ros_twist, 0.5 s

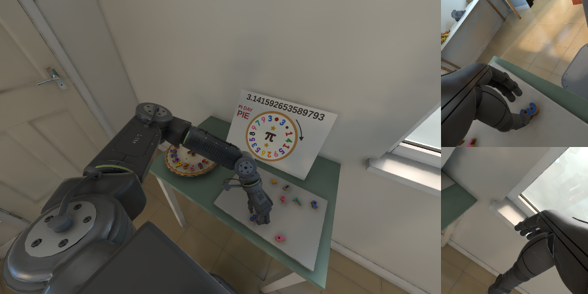R 522 -319 328, 0 0 -100, 100 0 0, 81, tips 13 -10 103, 18 89 104, 3 90 105, -11 90 102, -24 88 86. L 371 71 47, 0 0 -100, 34 94 0, 27, tips 12 -20 105, 20 -60 106, 5 -59 105, -8 -34 56, -18 -33 50. Base. Camera 121 46 588, 59 41 -69, 57 -82 0

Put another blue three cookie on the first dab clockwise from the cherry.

right_twist: {linear: {x: 0.000, y: 0.000, z: 0.000}, angular: {x: 0.00, y: 0.00, z: 0.00}}
right_gripper: {position: 0.081}
right_thumb: {thumb_x: 0.000, thumb_y: 0.000, thumb_z: 0.000}
right_index: {index_x: 0.000, index_y: 0.000, index_z: 0.000}
right_middle: {middle_x: 0.000, middle_y: 0.000, middle_z: 0.000}
right_ring: {ring_x: 0.000, ring_y: 0.000, ring_z: 0.000}
right_little: {little_x: 0.000, little_y: 0.000, little_z: 0.000}
left_twist: {linear: {x: 0.000, y: 0.004, z: 0.000}, angular: {x: 0.00, y: 0.00, z: 0.00}}
left_gripper: {position: 0.027}
left_thumb: {thumb_x: 0.000, thumb_y: 0.000, thumb_z: 0.000}
left_index: {index_x: 0.000, index_y: 0.000, index_z: 0.000}
left_middle: {middle_x: 0.000, middle_y: 0.000, middle_z: 0.000}
left_ring: {ring_x: 0.000, ring_y: 0.000, ring_z: 0.000}
left_little: {little_x: 0.000, little_y: 0.000, little_z: 0.000}
cmd_vel: {linear: {x: 0.000, y: 0.000}, angular: {z: 0.000}}
